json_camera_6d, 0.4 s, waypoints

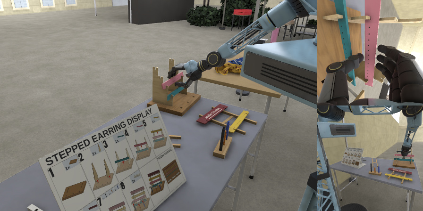R 99 -156 1482, -73 31 60, -46 -88 -11, 36, tips 0 -30 175, 30 29 178, 0 29 178, -30 29 178. Base. Camera 662, 1 -90 -44
{"arm": {"position": [0.099, -0.156, 1.482], "rotation": [-0.498, 0.357, -0.790, -0.462, -0.880, -0.107], "gripper": 0.036, "thumb": [0.000, -0.030, 0.175], "index": [0.030, 0.029, 0.178], "middle": [0.000, 0.029, 0.178], "ring": [-0.030, 0.029, 0.178]}, "base": [0.000, 0.000, 0.000]}

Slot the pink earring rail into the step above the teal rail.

{"arm": {"position": [0.107, -0.164, 1.474], "rotation": [-0.493, 0.370, -0.788, -0.647, -0.761, 0.047], "gripper": 0.038, "thumb": [0.000, -0.031, 0.175], "index": [0.030, 0.029, 0.178], "middle": [0.000, 0.029, 0.178], "ring": [-0.030, 0.029, 0.178]}, "base": [0.000, 0.000, 0.000]}
